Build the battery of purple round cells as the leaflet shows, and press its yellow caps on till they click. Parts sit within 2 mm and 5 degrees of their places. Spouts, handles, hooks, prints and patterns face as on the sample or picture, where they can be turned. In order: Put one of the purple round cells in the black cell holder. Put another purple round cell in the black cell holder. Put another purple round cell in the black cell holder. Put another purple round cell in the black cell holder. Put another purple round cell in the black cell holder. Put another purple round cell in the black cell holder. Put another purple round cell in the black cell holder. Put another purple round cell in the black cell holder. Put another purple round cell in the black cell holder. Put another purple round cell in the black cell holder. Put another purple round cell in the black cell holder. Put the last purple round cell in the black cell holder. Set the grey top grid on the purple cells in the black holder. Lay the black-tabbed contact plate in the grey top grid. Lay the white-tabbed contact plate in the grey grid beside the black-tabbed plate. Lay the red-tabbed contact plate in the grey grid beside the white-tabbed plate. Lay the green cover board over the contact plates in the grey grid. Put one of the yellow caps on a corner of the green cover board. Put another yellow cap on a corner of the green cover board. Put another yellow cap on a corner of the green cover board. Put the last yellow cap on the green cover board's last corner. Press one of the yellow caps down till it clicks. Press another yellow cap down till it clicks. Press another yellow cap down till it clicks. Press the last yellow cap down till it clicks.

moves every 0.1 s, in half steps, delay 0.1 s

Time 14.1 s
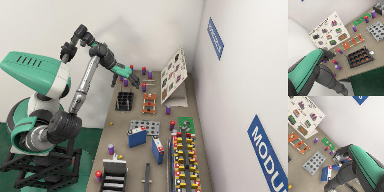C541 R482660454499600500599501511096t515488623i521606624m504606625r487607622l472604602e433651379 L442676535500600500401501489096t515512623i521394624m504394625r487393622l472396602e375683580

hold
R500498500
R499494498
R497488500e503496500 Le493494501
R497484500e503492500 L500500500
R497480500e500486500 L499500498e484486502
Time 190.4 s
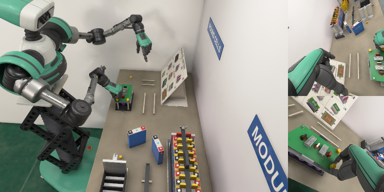C541 R464723500500600501600500494005t516532625i516559626m506545562r490543556l478542551e432671416 L504668540502600503452498588069t515512623i516399625m507457574r490460566l479461559e428661588

L499502498500500500500e516550442
Le510524464
hold
hold
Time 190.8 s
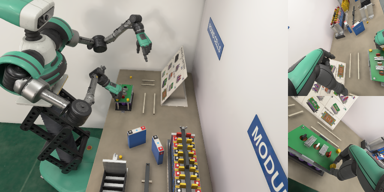C541 R464723500500600501600500494005t516532625i516559626m506545562r490543556l478542551e432671416 L504668540502600503451499587069t515512623i516399625m507457574r490460566l479461559e430669579

hold
hold
hold
hold
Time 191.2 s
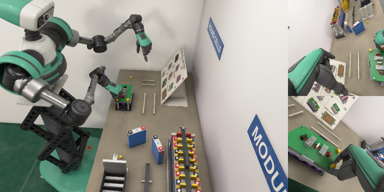C541 R464723500500600501600500494005t516532625i516559626m506545562r490543556l478542551e432671416 L504668540502600503452499587069t515512623i516399625m507457574r490460566l479461559e430669578

hold
hold
hold
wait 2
R499500498t500511497i502489496 L492510516500496500500t500494501i499500500
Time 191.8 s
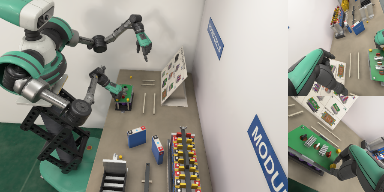C541 R464723500500600501600500494005t516532625i516559626m506545562r490543556l478542551e432671416 L504668540502600503452499587069t515512623i516399625m507457574r490460566l479461559e430669578

R499502498t500504499i501495499 L486524534500490500500t500488501i499506500
Rt500499500i500501500 L478550553500482500500t500484501i500510500
R500500500t500499500 L472572562498474501500t500487500i500510499
R500498500t500498500i500502500 L470586566498466501500t500487500i500510500
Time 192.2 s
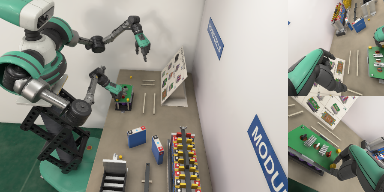C541 R464724500500600501600500494006t516531625i516560626m506545562r490543556l478542551e432671416 L502673546502600503446499584055t515501624i515406626m507457574r490460566l479461559e425673582

R500496500t500498500i500502500 L470588566499462498500t500486500i500512500
Rt500496500i499505500m500500501r500500501 L471588563499460498500t500486500i500513500e412542520
R500492500t500491499i499510499m500500502r500499502l500499501 L472586562498460501500t500489500i500511500e416540510
R499478498i499509499m500498507r500498506l501498505 L474584561498460501500t500499500i500502500
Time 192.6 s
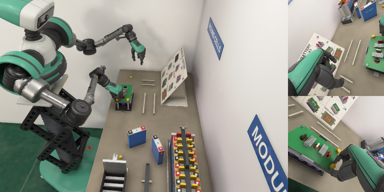C541 R464723500500600501600500494010t516529625i516563626m506545562r490543556l478542551e432671416 L496691559502600502426500568031t515484624i515420625m507457574r490460566l479461559e406682589

R499460493t499495500m500498508r500499504l500498504 L476582560498460501500t500495499i500506499m500500499r500500499l500500499
R504450466498500501500t499499500m500500506r500499506l501498506e505474468 L474582558500460500500t500499500i500504500m500500501r500500501l500500501
R508448433496500501500m500500505r500499505e499466440 L474584561500460500500t500499500i500503500r500500501l500499500
R512462405493500501500m500500502l501500504e486468417 L474586561500460500500t500494499i501507499m500500499r500500499l500500499
